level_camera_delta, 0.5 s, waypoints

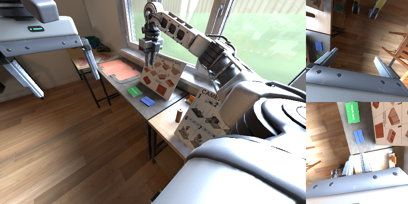R -18 208 550, -10 99 11, 76 0 64, 22. L -202 127 218, 0 100 0, -76 0 -65, 110. Base. Head -40 41. Camera 536, 0 66 75, 100 0 0

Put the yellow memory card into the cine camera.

R501499499500500501500 L501499499500500500500 B369500501
